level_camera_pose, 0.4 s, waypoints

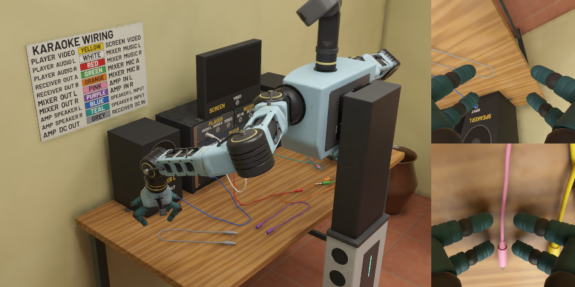R 521 1018 2033, 0 100 1, 78 0 62, 19, tips 19 -17 109, 19 18 109, -19 17 109, -19 -18 109. L -182 824 1289, -9 95 29, -95 0 -30, 57, tips 19 36 119, 19 -37 119, -19 -37 119, -19 36 119. Base. Camera 1015, 0 41 91, 100 1 0
R630755758500600501578500562019t500500500i500500500m500500500r500500500 L455706572491595529405500470057t500500500i500500500m500500500r500500500 B500500500

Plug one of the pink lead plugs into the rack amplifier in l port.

R630757758500600501578500562004t500508500i500492500m500492500r500508499 L454706572491595529405500470057m500499501
